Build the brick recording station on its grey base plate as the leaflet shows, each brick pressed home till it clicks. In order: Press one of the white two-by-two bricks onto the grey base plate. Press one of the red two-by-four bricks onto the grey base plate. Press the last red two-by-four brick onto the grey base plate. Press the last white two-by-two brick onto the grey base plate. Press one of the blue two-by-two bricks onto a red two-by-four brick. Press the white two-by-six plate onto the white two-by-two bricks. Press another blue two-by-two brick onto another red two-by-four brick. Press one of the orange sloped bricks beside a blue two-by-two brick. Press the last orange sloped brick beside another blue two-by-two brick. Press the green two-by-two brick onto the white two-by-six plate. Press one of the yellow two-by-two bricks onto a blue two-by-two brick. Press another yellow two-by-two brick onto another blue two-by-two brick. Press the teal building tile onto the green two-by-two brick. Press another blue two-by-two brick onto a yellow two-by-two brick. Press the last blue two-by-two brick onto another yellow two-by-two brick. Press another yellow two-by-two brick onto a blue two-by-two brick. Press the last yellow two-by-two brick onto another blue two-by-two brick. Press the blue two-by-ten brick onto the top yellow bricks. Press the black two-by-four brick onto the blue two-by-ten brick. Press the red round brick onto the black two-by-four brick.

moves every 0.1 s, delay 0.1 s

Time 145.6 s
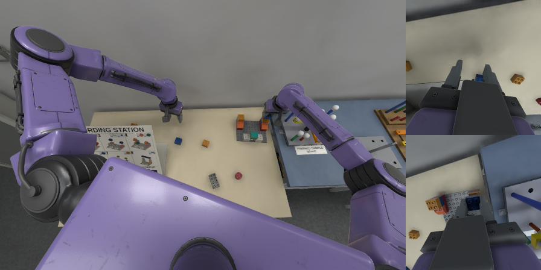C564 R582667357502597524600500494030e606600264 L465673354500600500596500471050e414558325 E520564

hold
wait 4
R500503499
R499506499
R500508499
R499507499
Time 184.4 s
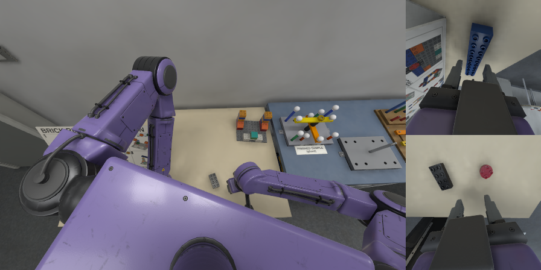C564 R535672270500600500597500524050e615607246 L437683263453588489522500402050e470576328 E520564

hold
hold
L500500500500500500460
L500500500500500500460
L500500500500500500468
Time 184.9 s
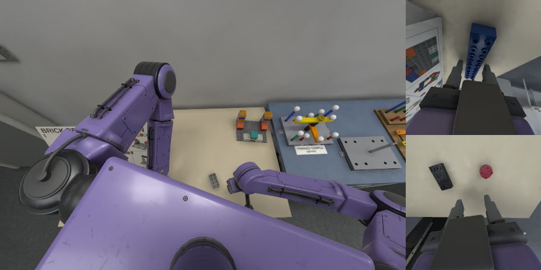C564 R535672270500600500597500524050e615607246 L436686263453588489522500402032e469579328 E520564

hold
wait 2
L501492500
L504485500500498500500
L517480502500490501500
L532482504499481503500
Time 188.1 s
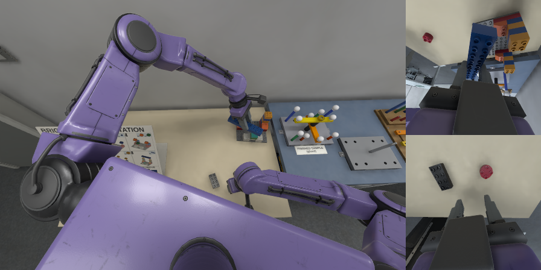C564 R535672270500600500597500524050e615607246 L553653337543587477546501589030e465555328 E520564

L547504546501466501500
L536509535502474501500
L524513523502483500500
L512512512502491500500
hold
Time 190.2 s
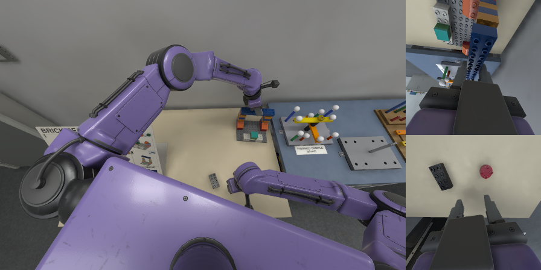C564 R535672270500600500597500524050e615607246 L570657357548588497508500600030e483565321 E520564

L500503501
L500504500
L500505500
L500505500
hold
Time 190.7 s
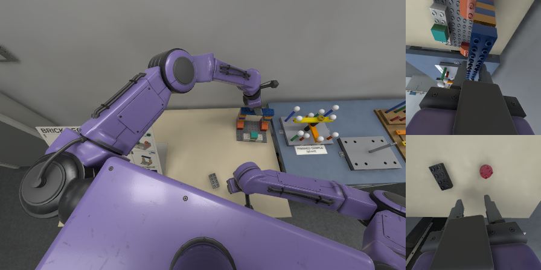C564 R535672270500600500597500524050e615607246 L570659358548588497508500600030e483567321 E520564

L501502500
L502501500
L501501501
L499501502
L498501501
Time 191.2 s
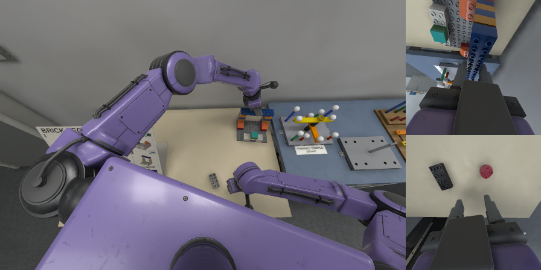C564 R535672270500600500597500524050e615607246 L570660358548588497508500600030e484568321 E520564

L497500500
L498500498
L500500497
L502500498
L502500500
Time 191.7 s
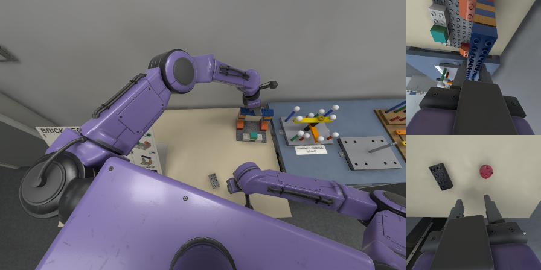C564 R535672270500600500597500524050e615607246 L570660358548588497507500600030e483567321 E520564

hold
L500501501
L499503501
L499505500
L499509500
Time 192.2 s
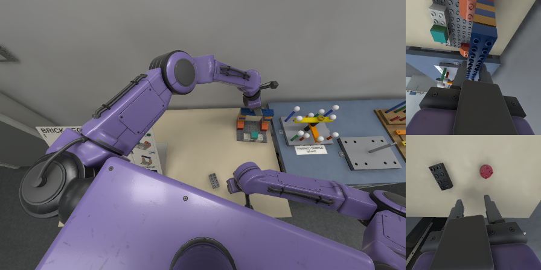C564 R535672270500600500597500524050e615607246 L570660358548588497507500600030e483567321 E520564

L499513500
hold
L499513500
hold
hold
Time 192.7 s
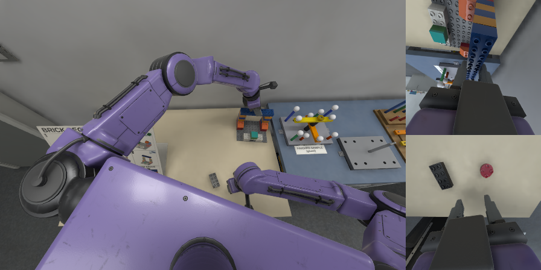C564 R536672271500600500597500524050e616607247 L570660359549587497507499600030e484569322 E520564

L499506500
L499501500
L499500500
hold
L501500500
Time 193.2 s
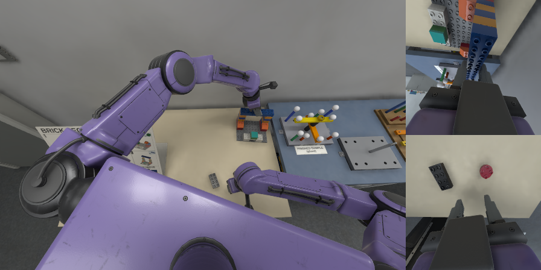C564 R535672270500600500597500524050e615607246 L570660358549587497508499600030e483568321 E520564

hold
L501500501
L499501502
L497501501
L496501499
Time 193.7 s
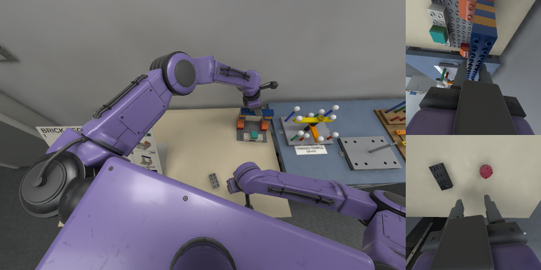C564 R535672270500600500597500524050e615607246 L570660358548587497508499600030e484568321 E520564

L498500497
L500500497
L502500498
L502500500499500501500
hold
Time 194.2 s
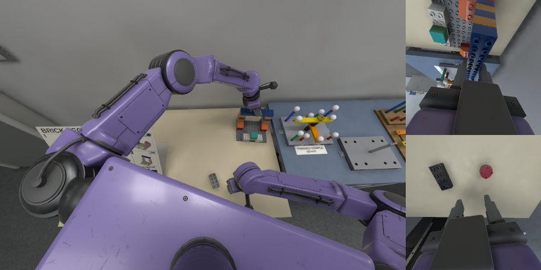C564 R535672270500600500597500524050e615607246 L570660358548588497507499600030e483567321 E520564

L500501501
L499502500
L499504500
L499510500
L499516500
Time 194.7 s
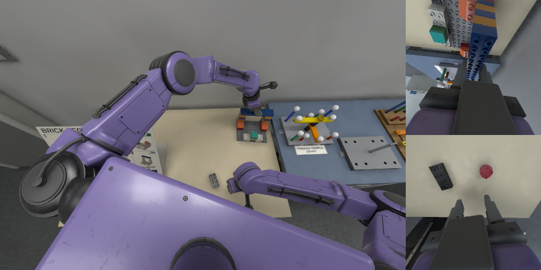C564 R535672270500600500597500524050e615607246 L570660358549587497507500600030e483568321 E520564

L499517500
hold
hold
hold
L499508500e498504502
L499501500499500501514
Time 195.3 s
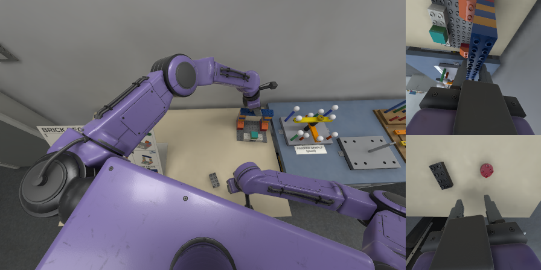C564 R536673271500600500597500524050e616608247 L571661359549587497507499600030e484569322 E520564

L499499500
hold
hold
hold
hold
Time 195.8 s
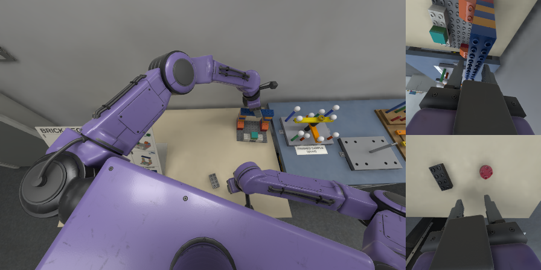C564 R535672270500600500597500524050e615607246 L570660358548588496507500600044e483568321 E520564

hold
hold
hold
R493502502500499500500 L500493500
R485504505500498500500 L498485499501501500500
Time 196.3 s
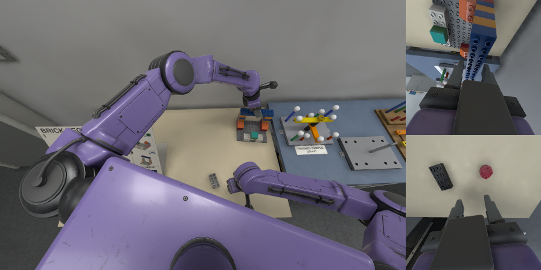C564 R535672270500600500597500524050e615607246 L570660358548588496507500600044e483568321 E520564

R473507511500497500500 L488475497501504502500
R463509515500496500500e467516528 L475472494501509504506
R456511517500496500500e460518530 L457478490501516506500
R454511517500495500500e458518528 L443489485501521508500
R460510515e463514523 L434502483502525509500
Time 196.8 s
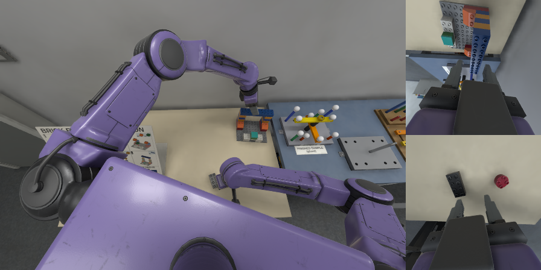C564 R523676275500600500596500528050e606612255 L561652356543590493518499598050e478558323 E520564

R469508512500497500500e471510517 L430511482502526510500
R482505507 L430516482503526510500
R491502503 L430518482504526510500
L430519483505526510500e471488504
R499500500 L429519484505527510500
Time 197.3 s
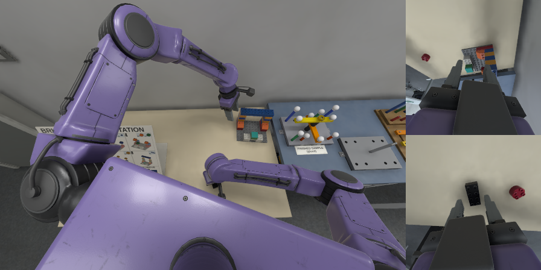C564 R513678279500600499595500532050e595616261 L534656349528595485551499586050e464550327 E520564

L429519484506527509500
L429519485506527508500
L429519485507526508500
L430519485508526507500e480487498
L431518486508526507500e483487497
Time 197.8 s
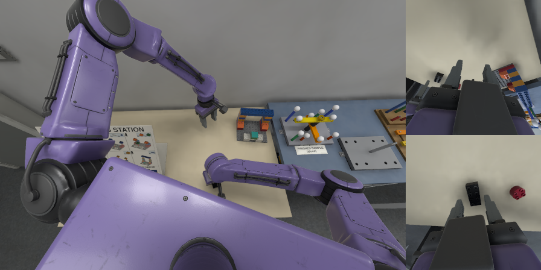C564 R513678279500600500595500532050e595616261 L506663343511599487578499562050e454544327 E520564

L433518486508525506500e487488496
L438516487508523505500e493488495
L445514488507521504500
L456511491506517503500
L466509493505513502500
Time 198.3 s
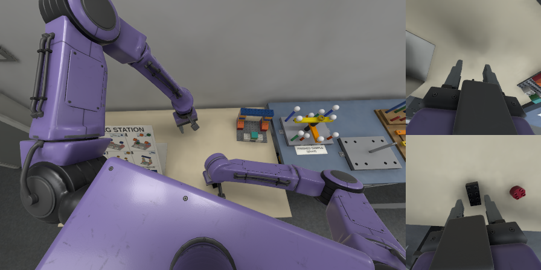C564 R513678279500600500595500532050e595616261 L481670338502600496594500534050e449539325 E520564

L478506496503509501500
hold
L496501499
hold
hold
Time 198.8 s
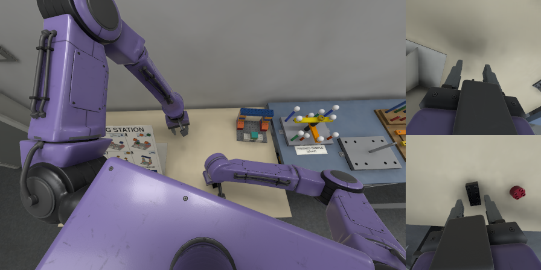C564 R513678279500600500595500532050e595616261 L473672337500600500597500524050e450537324 E520564

R500504500
R500510500
R500518500
R500523501e498509492
R501522501
R501519500
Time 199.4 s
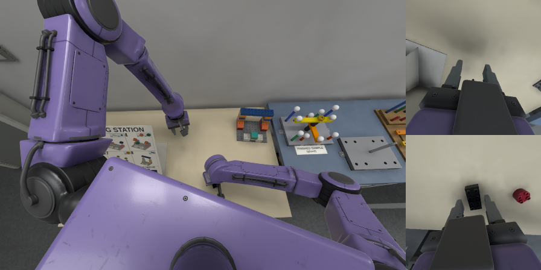C564 R513684279500600500595500532050e594617260 L474672337500600500597500524050e450537324 E520564

R501512500
hold
hold
R500500500501500500460
R500500500501500500460
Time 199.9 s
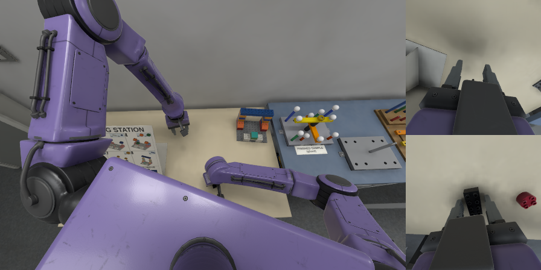C564 R513688279500600500595500532050e594619259 L474672337500600500597500524050e450538324 E520564

R500500500500500500460
R500500500500500500490
R500500500500500500490
R500500500500500500490
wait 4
R500492500
R502484503
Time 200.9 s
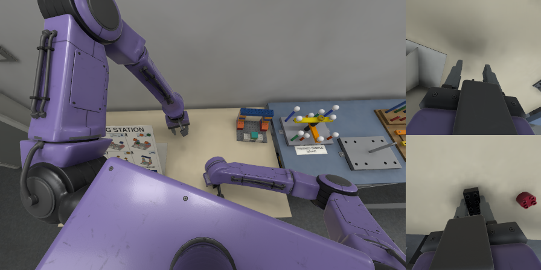C564 R513688279500600500595500532030e594619259 L473672337500600500597500524050e450538324 E520564

R508474512500501500500e509489505
R515468522500503500500e513485506
R524466535500505500500e517481506
R531468545500507500500e519477506
R535471551500508500500e518477505
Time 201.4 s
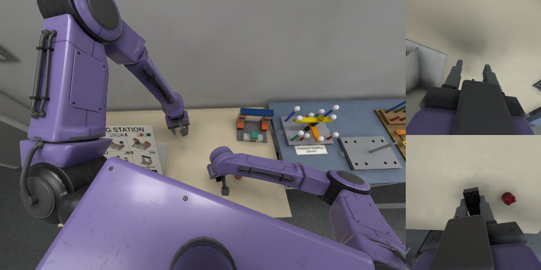C564 R519677287500600500596500528030e598614261 L473672337500600500597500524050e450537325 E520564

R538474555500508500500e516478504
R538477556500508500500e513480505
R539478556500508500500e510481505
R539478556500509500500e507482507
R539478556500509500500e504483508
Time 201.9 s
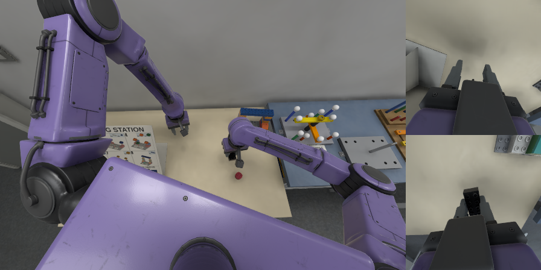C564 R534667308500600500598500517030e604606263 L473672337500600500597500524050e450537324 E520564

R539478556501509500500e501484510
R539477557501508500500e498484512
R539478556501508500500e495485513
R539478556500508500500e492485515
R538478556501508500500e488485518
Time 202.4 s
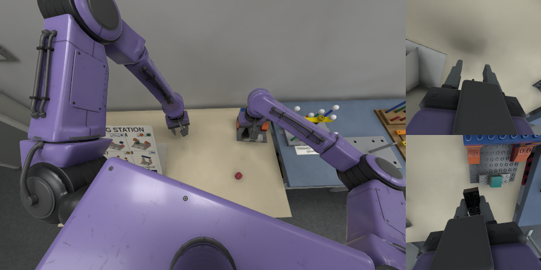C564 R549658331500600500600500505030e604599267 L474672337500600500597500524050e450537324 E520564

R538480556501508500500e485485519
R536484553501508499500e480486521
R534489549501508499500e477489520
R526498537
R518505525501504500500
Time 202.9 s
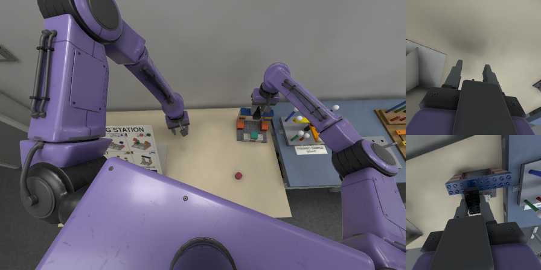C564 R564652353500600499600500494030e598593275 L473672337500600500597500524050e450537324 E520564

R509508513
R504506505
hold
hold
hold
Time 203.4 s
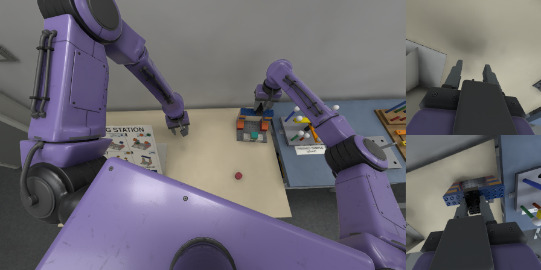C564 R567653357500600500600500492030e593593277 L473672337500600500597500524050e450537324 E520564

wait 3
R500503501
R500506502
R500507502
R500507501500499499500
R500507500
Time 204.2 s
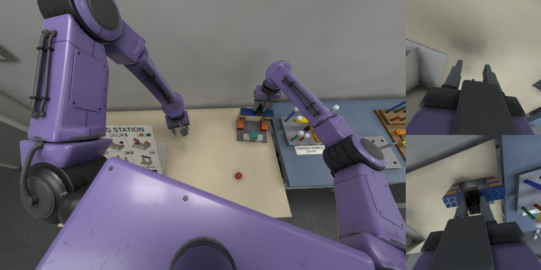C564 R567655358500600500600500492030e593593278 L473672337500600500597500524050e450537324 E520564

R500509500
R500513500
R501517500
hold
hold
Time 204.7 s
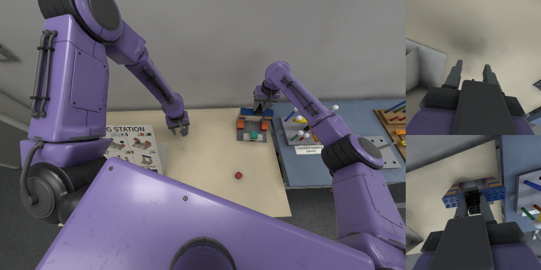C564 R568656359500600501600500493030e592593280 L474672338500600500597500524050e451538326 E520564

hold
hold
R501509500
R501501500e502503498
R501497500
R500494500
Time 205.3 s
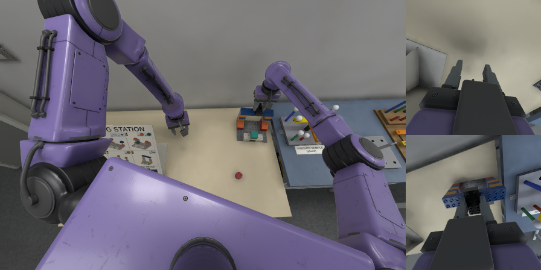C564 R568655358500600501600500493030e592593278 L474672337500600500597500524050e451537325 E520564

L500499500
R500495499
hold
R500500500
R500501500
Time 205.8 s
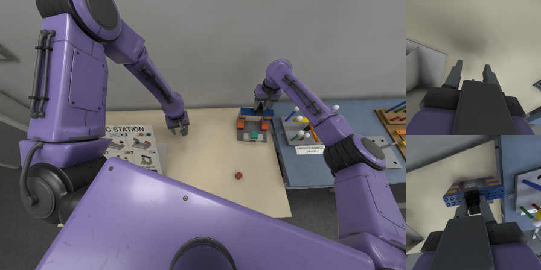C564 R568654358500600500600500493030e593593278 L473672337500600500597500524050e450537325 E520564

hold
hold
hold
hold
hold
hold
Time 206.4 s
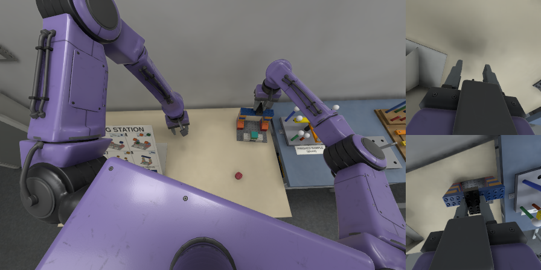C564 R567654358500600500600500493030e593593278 L473672337500600500597500524050e450537324 E520564

hold
R500501500
R500503500
R500504500
R500505500
R500504500
R500503500
